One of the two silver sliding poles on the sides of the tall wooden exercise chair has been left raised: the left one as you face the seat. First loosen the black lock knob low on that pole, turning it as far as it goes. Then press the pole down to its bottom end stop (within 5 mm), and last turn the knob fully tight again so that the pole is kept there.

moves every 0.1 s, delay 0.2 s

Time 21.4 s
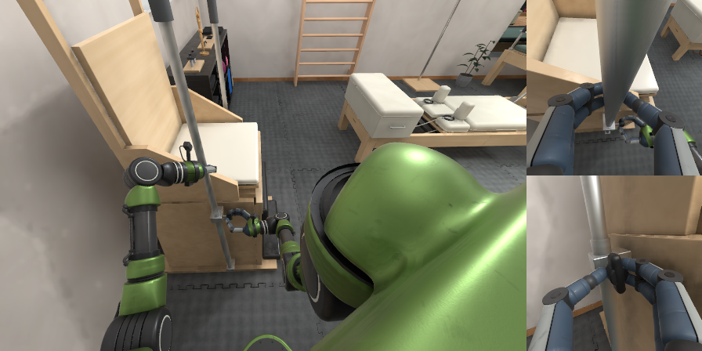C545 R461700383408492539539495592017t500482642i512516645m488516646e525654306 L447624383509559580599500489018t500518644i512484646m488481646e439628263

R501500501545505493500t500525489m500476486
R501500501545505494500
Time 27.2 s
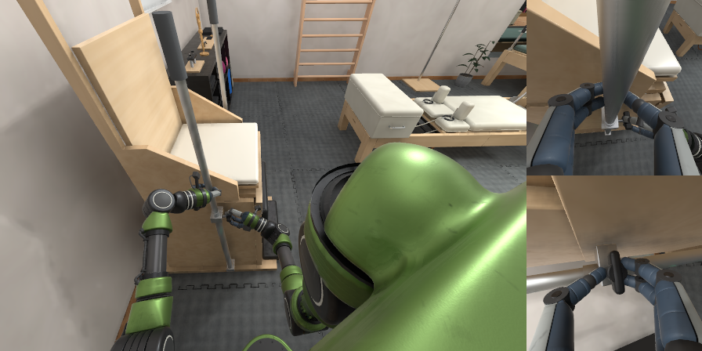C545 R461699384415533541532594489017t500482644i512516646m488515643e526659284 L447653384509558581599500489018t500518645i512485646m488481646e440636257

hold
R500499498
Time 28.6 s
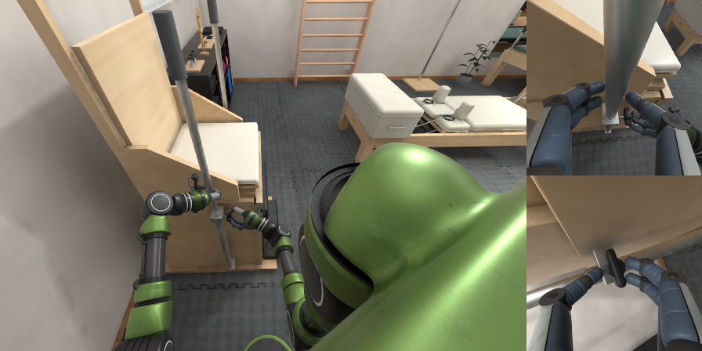C545 R465697381417539541530592474037t500473645i512527646m488526645e528659274 L447652379509559581599500489038t500529645i512474647m488473646e440638253

R535483470i500501500m500502501 L497474464
R530485473i500499501 L497478469
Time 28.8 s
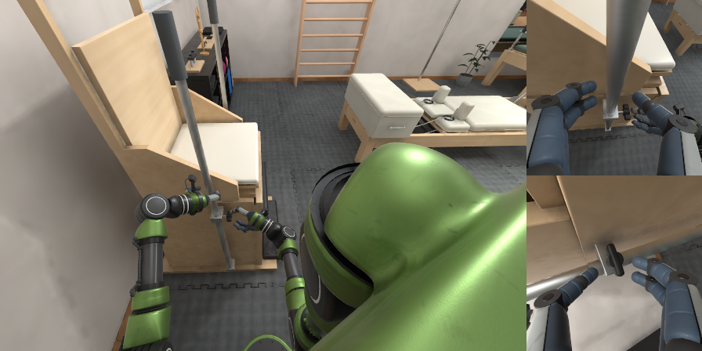C545 R470695379417539541530592474048t500468645i512534646m488532646e528659272 L446649375509558581599500489049t500534645i512467646m488469646e440640251

R523488478t500499500 L497483477
R514493486 L498490485
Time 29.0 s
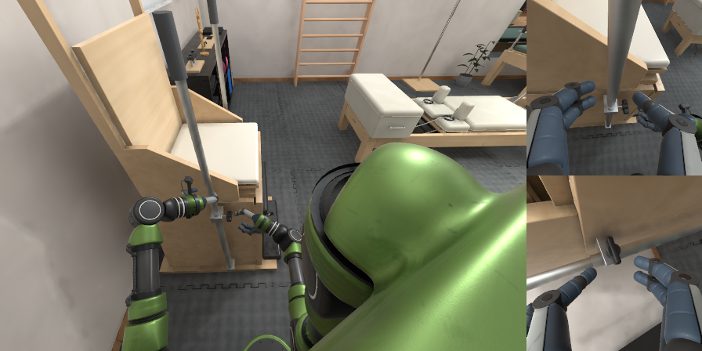C545 R475693374417539541530592474050t500467645i512534646m488534646e528659266 L446645370509558581599500489050t500534645i512467647m488468646e440642248

hold
hold
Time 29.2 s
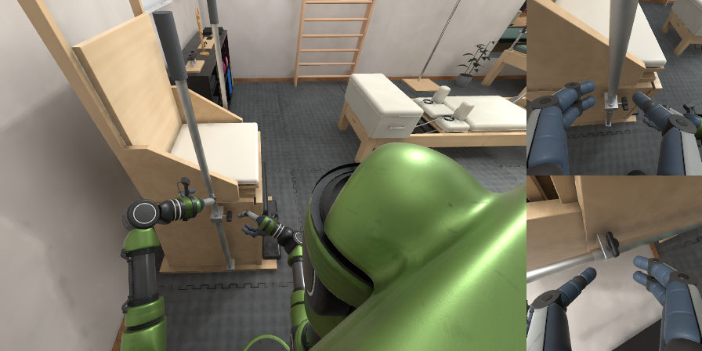C545 R479691371417539541530592473050t500467645i512534647m488533646e527658262 L445642366509558581599500489050t500534645i512467647m488467646e440644246

hold
hold
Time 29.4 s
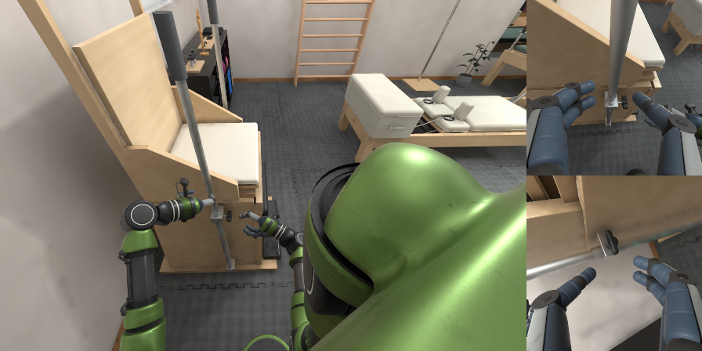C545 R480691370417539541530592474050t500466645i512533647m488533646e527658260 L445641365509559581599500489050t500534645i512467647m488467646e440644245

hold
hold
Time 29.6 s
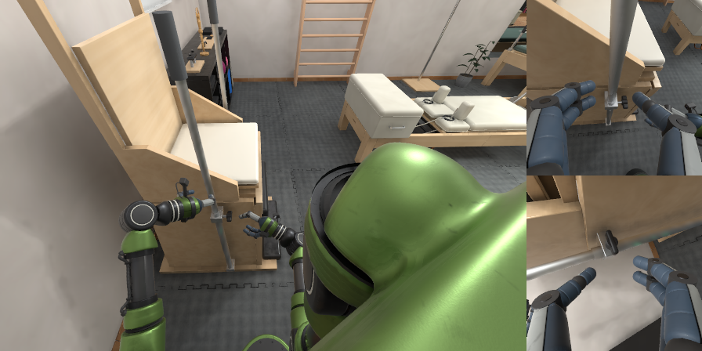C545 R480691370417539541530592474050t500466645i512533647m488533646e526658260 L445641365509559581599500489050t500534645i512467647m488467646e440644245

hold
hold
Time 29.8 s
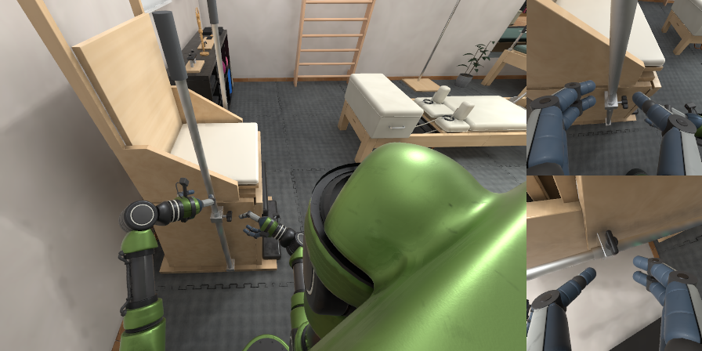C545 R480691370417539541530592474050t500466645i512533647m488533646e526658260 L445641365509559581599500489050t500534645i512467647m488467646e440644245

hold
hold
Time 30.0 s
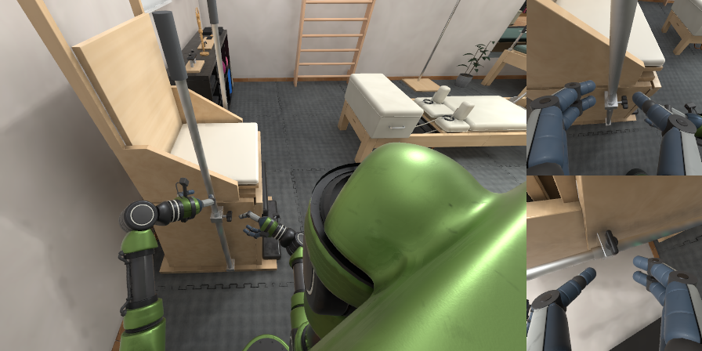C545 R480691370417539541530592474050t500466645i512533647m488533646e526658260 L445641365509559581599500489050t500534645i512467647m488467646e440644245

hold
